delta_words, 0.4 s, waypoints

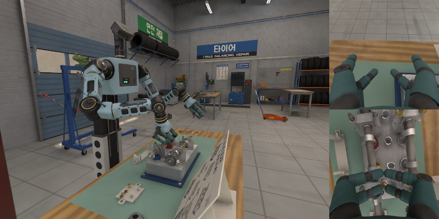R 6 317 828, 17 94 28, 86 0 -51, 0, tips 19 -8 108, 19 7 108, -19 9 109, -19 -10 109. L 237 218 1058, 66 71 -26, -38 2 -92, 112, tips 19 66 131, 19 -66 131, -19 -22 132, -19 23 131. Base. Camera 463, 0 17 99, 100 1 0

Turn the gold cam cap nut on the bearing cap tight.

R right 11 down 2 near 22 cw 64t500503499i500497499m500495497r500505497 L right 0 tipaway 0t500500499i500500500m500500500r500500500
